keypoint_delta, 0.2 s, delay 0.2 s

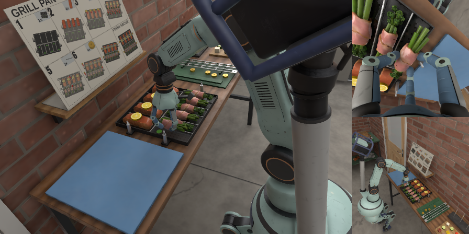R -92 626 749, -4 100 -7, -45 -8 -89, 39, tips 0 -33 147, 21 12 147, -22 12 147. Base. Camera 692, -6 62 78, 100 10 0

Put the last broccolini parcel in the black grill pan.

R500507499493498488506501514t500506498i497496499m504496499
